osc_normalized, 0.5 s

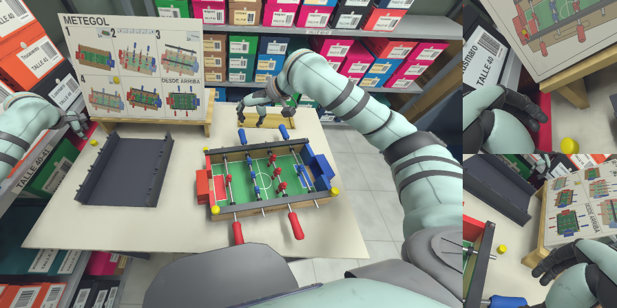R 494 -157 171, 0 0 -100, 58 82 0, 36, tips 12 15 105, 18 64 105, 3 64 105. L 637 399 75, -1 0 -100, -96 -30 1, 38, tips 13 -14 105, 18 -65 106, 3 -64 105. Base. Head -12 49. Camera 128 -15 551, 56 -13 -82, -20 -98 2

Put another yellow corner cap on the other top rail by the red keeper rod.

[0.000, 0.000, 0.000, 0.000, 0.000, 0.000, 0.09, 0.000, 0.000, 0.000, 0.000, 0.000, 0.000, 0.000, 0.000, 0.000, 0.024, 0.044, -0.198, 0.002, 0.003, 0.008, 0.06, 0.000, 0.000, 0.000, 0.000, 0.000, 0.000, 0.000, 0.000, 0.000, 0.000, 0.000, 0.000, 0.000, 0.000]
